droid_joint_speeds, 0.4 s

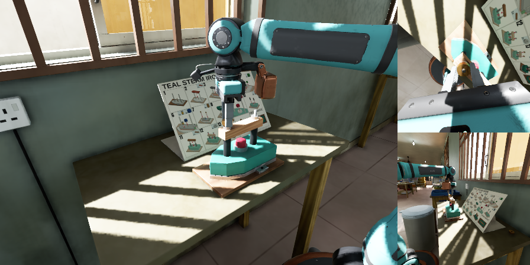R joints -38 -15 100 0 95 147, 398 266 193, 0 0 -100, 95 -32 0, 29. Camera -101 584 448, 82 -37 -44, -43 -90 -5

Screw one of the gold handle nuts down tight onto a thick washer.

[0.00, -0.01, 0.01, 0.01, -0.02, 0.11, 1.00]
